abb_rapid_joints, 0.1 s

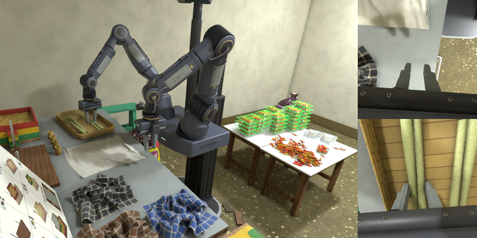R joints 19 29 8 109 -36 42 -82, 430 -308 799, 0 0 -100, 99 11 0, 31. L joints 8 12 10 121 -29 50 -71, 369 231 883, 0 0 -100, -100 4 0, 24. Torso joints 446. Base. Camera 836 997 1390, -57 -72 -39, -80 59 7
T_ROB_R: MoveAbsJ [19.4,29.1,7.7,109.5,-36.0,42.4,-82.0], vmax, fine, tool0;
T_ROB_R: g_MoveTo 30.8;
T_ROB_L: MoveAbsJ [8.2,12.5,10.2,121.2,-29.1,50.3,-71.2], vmax, fine, tool0;
T_ROB_L: g_MoveTo 24.4;
Set_torso [446.1];
Set_base [0.0,0.0,0.0];

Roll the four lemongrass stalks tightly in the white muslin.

T_ROB_R: MoveAbsJ [19.5,27.9,8.3,109.2,-35.1,43.8,-82.7], vmax, fine, tool0;
T_ROB_R: g_MoveTo 27.3;
Set_base [0.1,0.0,0.0];
